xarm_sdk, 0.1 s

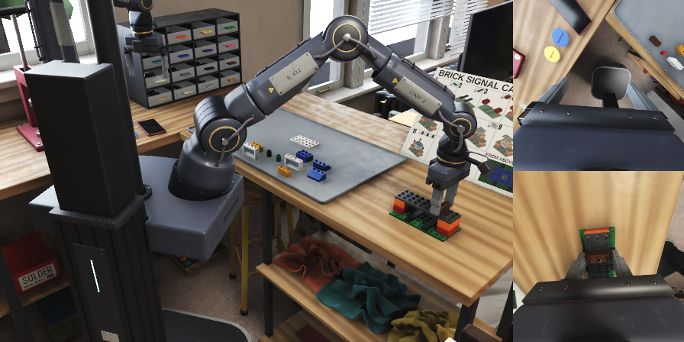R 181 -726 69, 0 0 -100, -82 57 0, 49. L 433 185 269, 0 0 -100, 0 -100 0, 110. Base. Camera -863 -586 700, 84 27 -48, 29 -96 -3
right.set_servo_cartesian([180.6, -726.1, 69.4, -180.0, 0.1, -124.6])
right.set_gripper_position(377)
left.set_servo_cartesian([433.3, 185.5, 268.8, -179.9, 0.1, 0.0])
left.set_gripper_position(850)
base.move(0.0, 0.0, 0.0)

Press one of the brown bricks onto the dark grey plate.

right.set_servo_cartesian([180.6, -726.2, 69.1, -180.0, 0.1, -124.6])
right.set_gripper_position(466)
left.set_servo_cartesian([433.4, 185.3, 268.6, -180.0, 0.1, 0.0])
